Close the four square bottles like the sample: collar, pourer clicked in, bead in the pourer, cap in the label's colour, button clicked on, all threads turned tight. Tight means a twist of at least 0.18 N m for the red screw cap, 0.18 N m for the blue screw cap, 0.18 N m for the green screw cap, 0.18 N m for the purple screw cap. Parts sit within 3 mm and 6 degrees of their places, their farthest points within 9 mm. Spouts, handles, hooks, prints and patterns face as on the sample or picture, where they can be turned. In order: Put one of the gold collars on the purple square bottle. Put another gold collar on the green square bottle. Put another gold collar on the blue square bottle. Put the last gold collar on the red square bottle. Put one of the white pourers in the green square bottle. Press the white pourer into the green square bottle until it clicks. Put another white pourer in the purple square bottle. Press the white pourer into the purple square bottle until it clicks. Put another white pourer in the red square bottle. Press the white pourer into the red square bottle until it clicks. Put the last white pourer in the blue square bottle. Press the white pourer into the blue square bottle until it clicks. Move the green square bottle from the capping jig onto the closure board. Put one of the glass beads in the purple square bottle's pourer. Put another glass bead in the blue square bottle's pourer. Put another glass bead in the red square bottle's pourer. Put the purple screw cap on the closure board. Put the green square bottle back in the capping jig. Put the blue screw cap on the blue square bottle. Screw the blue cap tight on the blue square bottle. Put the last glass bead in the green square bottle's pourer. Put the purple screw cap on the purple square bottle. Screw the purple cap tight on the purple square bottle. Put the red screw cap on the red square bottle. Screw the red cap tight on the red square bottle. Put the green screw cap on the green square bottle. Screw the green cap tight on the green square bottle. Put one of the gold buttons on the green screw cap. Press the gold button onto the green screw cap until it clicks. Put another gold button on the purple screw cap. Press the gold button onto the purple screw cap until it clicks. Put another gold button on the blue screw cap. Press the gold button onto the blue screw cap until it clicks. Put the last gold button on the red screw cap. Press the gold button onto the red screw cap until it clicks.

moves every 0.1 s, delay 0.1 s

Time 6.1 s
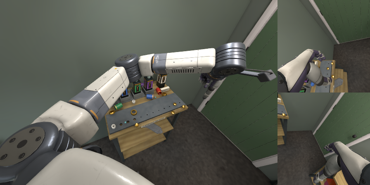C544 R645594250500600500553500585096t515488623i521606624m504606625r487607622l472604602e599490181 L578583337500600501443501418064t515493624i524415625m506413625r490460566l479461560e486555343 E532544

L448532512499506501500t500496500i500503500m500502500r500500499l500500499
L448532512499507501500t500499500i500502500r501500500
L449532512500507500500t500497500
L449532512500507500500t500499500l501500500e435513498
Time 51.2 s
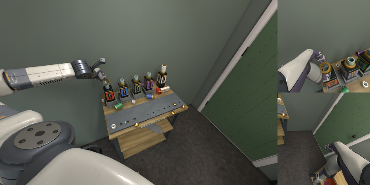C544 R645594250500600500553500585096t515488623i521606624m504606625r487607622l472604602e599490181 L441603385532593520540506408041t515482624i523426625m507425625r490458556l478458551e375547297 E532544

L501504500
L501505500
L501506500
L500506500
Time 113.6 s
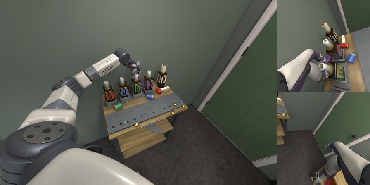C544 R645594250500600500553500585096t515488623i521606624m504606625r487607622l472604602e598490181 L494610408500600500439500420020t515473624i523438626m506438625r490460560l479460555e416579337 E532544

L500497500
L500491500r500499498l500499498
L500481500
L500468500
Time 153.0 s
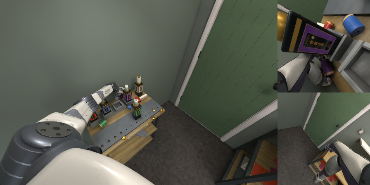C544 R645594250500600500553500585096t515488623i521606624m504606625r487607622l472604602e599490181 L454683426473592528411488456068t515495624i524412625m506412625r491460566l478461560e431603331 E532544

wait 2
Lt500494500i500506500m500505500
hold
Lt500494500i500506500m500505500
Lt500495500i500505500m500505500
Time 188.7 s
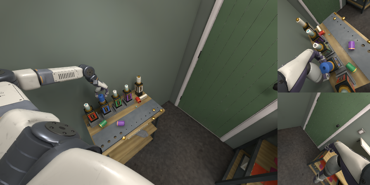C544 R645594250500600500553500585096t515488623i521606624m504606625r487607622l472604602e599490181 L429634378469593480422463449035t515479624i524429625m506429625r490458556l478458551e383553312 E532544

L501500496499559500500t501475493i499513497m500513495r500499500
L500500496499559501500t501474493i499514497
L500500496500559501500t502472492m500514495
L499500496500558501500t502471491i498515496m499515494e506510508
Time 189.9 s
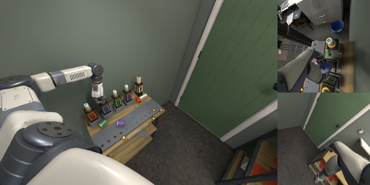C544 R645594250500600500553500585096t515488623i521606624m504606625r487607622l472604602e599490181 L429634377510593536525463589034t515479624i525429625m505429625r490457556l478458551e388563318 E532544

hold
hold
hold
L500500501501499500500t501485497i499508499m500508498
L500500501501498500500t500501500i500501500m500501500
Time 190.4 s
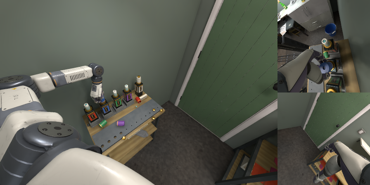C544 R645594250500600500553500585096t515488623i521606624m504606625r487607622l472604602e599490181 L429634377515593534537463585035t515479624i525429625m505429625r490457556l478458551e388563318 E532544

L501500500501494500500t500502500i500498500m500498500
L501501500501488500500t500504500i500496500m500496500
L502500500500478500500t500506500i500494500m500493500r500501502l500501501
L502500501500467499500t500504500i499495500r500502504l501503503
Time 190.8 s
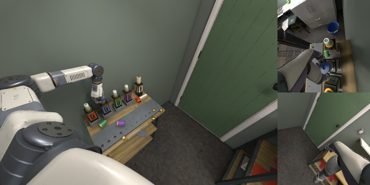C544 R645594250500600500553500585096t515488623i521606624m504606625r487607622l472604602e599490181 L429634377510593536527462589042t515482624i525425626m505426625r490457556l478458551e388563318 E532544

L503500501500455499500i499498500m501497500r500501503l501502505
L503500501500446500500r500501506l500501503
L504500501500442500500t500499500l500500502
L503500502500442500500r500501505l500500502
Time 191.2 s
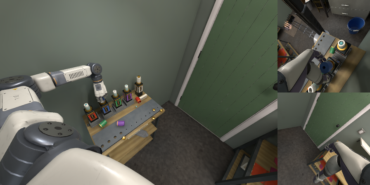C544 R645594250500600500553500585096t515488623i521606624m504606625r487607622l472604602e599490181 L429634377486593535466462586048t515485624i524422626m506422625r490459562l478461555e388563318 E532544

L502500503500441500500r500500502
L501500504500442500500r500500502l501500502
L501500504500442500500
L500500504500442500500l500500502
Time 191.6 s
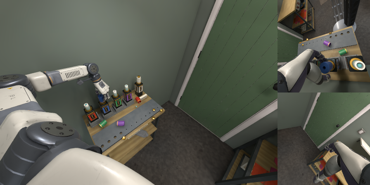C544 R645594250500600500553500585096t515488623i521606624m504606625r487607622l472604602e599490181 L429634378464593513413462532047t515484624i524422626m506422625r490460566l479461558e386561316 E532544

L499500503500442500500
L498500503501442500500l500500501
L497500503501441500500
L497500503500442500500
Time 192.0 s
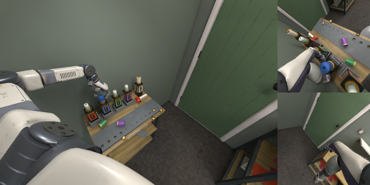C544 R645594250500600500553500585096t515488623i521606624m504606625r487607622l472604602e599490181 L428634378466592483418462457047t515484624i524422626m506422625r490460566l479461559e384555313 E532544

L497500502500441499500
L497500501500441500500
L496500500500441500500
L496500500500442500500
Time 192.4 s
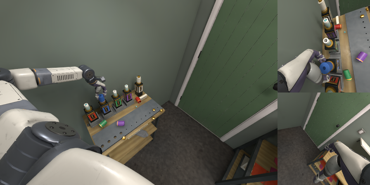C544 R645594250500600500553500585096t515488623i521606624m504606625r487607622l472604602e599490181 L428634378490593463476462411047t515484624i524422626m506422625r490460566l479461559e382550311 E532544

L496500499500441500500
L497500498500441500500
L498500497500441500500
L498500497500441500500
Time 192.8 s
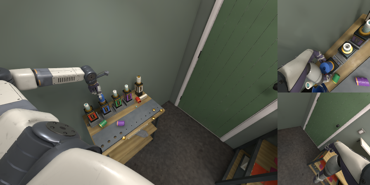C544 R645594250500600500553500585096t515488623i521606624m504606625r487607622l472604602e599490181 L428634378521593468551462423047t515484624i524422626m506422625r490460566l479461559e382550311 E532544

L499500497500441500500
L499500496500441500500
L500500496500442500500
L501500496500443500500
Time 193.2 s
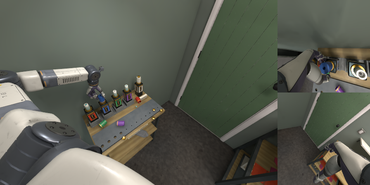C544 R645594250500600500553500585096t515488623i521606624m504606625r487607622l472604602e599490181 L428634377538593495592462487047t515484624i524422626m506422625r490460566l479461559e384555313 E532544

L502500497500450500500
L501500498499459500500
L501501499499476500500
hold
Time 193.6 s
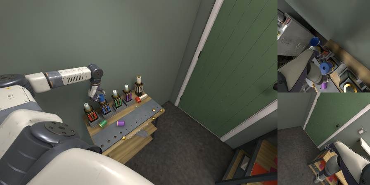C544 R645594250500600500553500585096t515488623i521606624m504606625r487607622l472604602e599490181 L428634377533593518581462546047t515484624i524422626m506422625r490460566l479461559e386560315 E532544

hold
hold
Lt500495500i500506500m500505500
L500499500500501500500
L500500500500502500500i500506500m500505500
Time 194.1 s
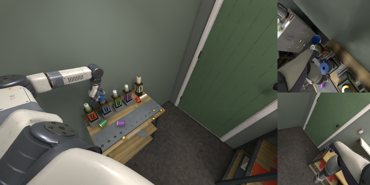C544 R645594250500600500553500585096t515488623i521606624m504606625r487607622l472604602e599490181 L428634377532593519579463548042t515482624i524425626m506424625r490460566l479461559e386561316 E532544

L500500500500502500500t500501500i500501500m500505500
L500500500500502500500m500505500
L500500500501504500500t500499500i500503500m500501500
L500500501501517500500t501486498i499508498m500504498r500500498l500500499
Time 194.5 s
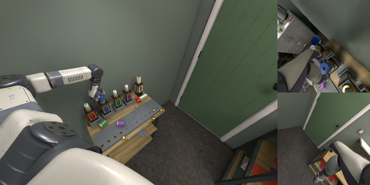C544 R645594250500600500553500585096t515488623i521606624m504606625r487607622l472604602e599490181 L428634377533593518581463546040t515482624i524426626m506429626r490460566l479461559e386561316 E532544

L499500503500532500500t502475494i499513497m500509496r500500497l501500497
L499500504500546500500t502473493i498514497m499512496r500500497
L499500504500554500500t501480495i499512497m500511496r500500497l501499497
L500500504500559500500r500500497
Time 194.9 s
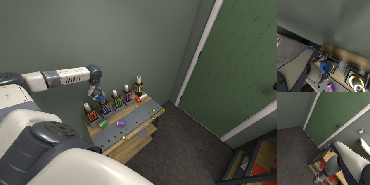C544 R645594250500600500553500585096t515488623i521606624m504606625r487607622l472604602e599490181 L428634377537593501593463501035t515479624i524428626m506428625r490460563l479461557e385558314 E532544

L501500504500560500500r500500497l500500498
L502500504500560499500r500500497l500500498
L503500504500560499500
L503500503500559500500i498511498r500499497l500499498
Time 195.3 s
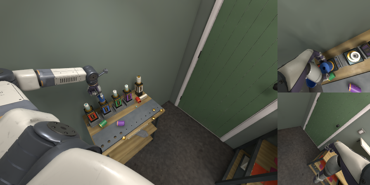C544 R645594250500600500553500585096t515488623i521606624m504606625r487607622l472604602e599490181 L428634378525593472562462431035t515479624i525429625m506428625r490460560l479460554e383552312 E532544

L504500502500560500500
L504500501500559500500
L503500501500558500500r499499499l500499499
L503500500500557500500
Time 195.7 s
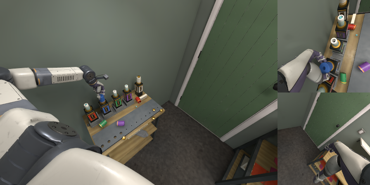C544 R645594250500600500553500585096t515488623i521606624m504606625r487607622l472604602e599490181 L428634378495593463489462408036t515479624i524428626m506428625r490459557l479459552e383549311 E532544

L504500499500558500500
L504500498500558500500r500499499
L503500497499559500500
L502500497499560500500
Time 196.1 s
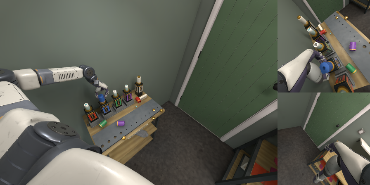C544 R645594250500600500553500585096t515488623i521606624m504606625r487607622l472604602e599490181 L429634378470593478425463445036t515479624i524428626m506428625r490458556l478459551e383552312 E532544

L502500496500561500500
L501500496500561500500
L500500496500561501500r500499499
L499500496500560501500t502477494i498513497m499512496
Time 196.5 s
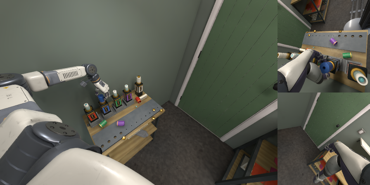C544 R645594250500600500553500585096t515488623i521606624m504606625r487607622l472604602e599490181 L429634378464593509410463522035t515479624i524428626m506428625r490458556l478459551e385559315 E532544

L498500496500559501500t502474492i498514496m499513495
L498500497500553501500t502471491i497516496m500514495
L498500498500546500500
L498500499500535501500i498516496
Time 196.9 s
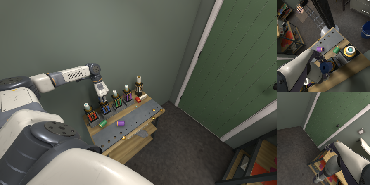C544 R645594250500600500553500585096t515488623i521606624m504606625r487607622l472604602e599490181 L429635377481593532452463580035t515478624i524428625m506429625r490457556l478459551e387564317 E532544

L498500500500527501500
L499500500501523501500
L498500500501522500500t502475492i497515496
L498500500501521500500t502472491i497516496
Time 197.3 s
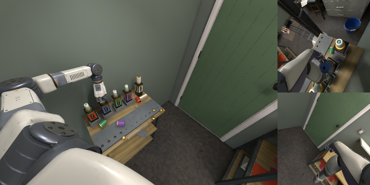C544 R645594250500600500553500585096t515488623i521606624m504606625r487607622l472604602e599490181 L429635377495593537486463592035t515478624i525428626m506428625r490457556l478459551e388565318 E532544

L498500500501522501500m500515495
L499500500501522501500
L499500500501521500500
L498500500501521500500
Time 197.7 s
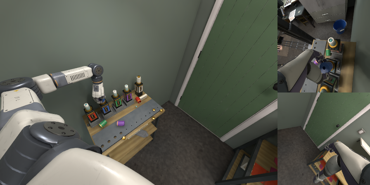C544 R645594250500600500553500585096t515488623i521606624m504606625r487607622l472604602e599490181 L429635377506593536516463592035t515478624i524428626m506428625r490457556l478459551e388565318 E532544

L499500501501521500500
L499500501501515500500
Lt501477494i498513497m500512496l500499499
L500500500501501500500t501478494
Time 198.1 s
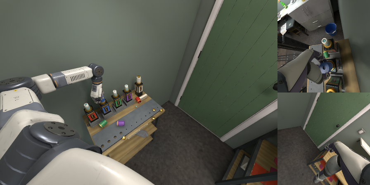C544 R645594250500600500553500585096t515488623i521606624m504606625r487607622l472604602e599490181 L429635377515593534537463585035t515478624i524428626m506428625r490457556l478459551e388565318 E532544

Lt501475493i498515496m500513496
Lt500480495i498512497m500510497
Lt500488498i499507499m500506499
L500500500501499500500t500498500i500501500m500501500
L501500500501496500500t500501500i500498500m500498500
L501500501501492500500t500503500i500496500m500496500
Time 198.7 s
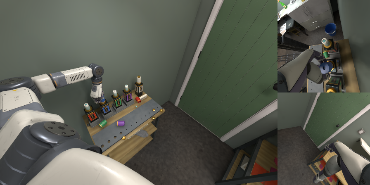C544 R645594250500600500553500585096t515488623i521606624m504606625r487607622l472604602e599490181 L428635377515593534536463585037t515480624i525427626m506428625r490457555l478458550e388565318 E532544

L502500500500486500500t501506500i499494500m500493500r500501502l500501501
L502500500500475500500m500496500r500503503l501502503
L503500500500463500500t500502500m500498500r500501505l501502506
L503500501500452500500i500500499r500501503l500501503e501497502
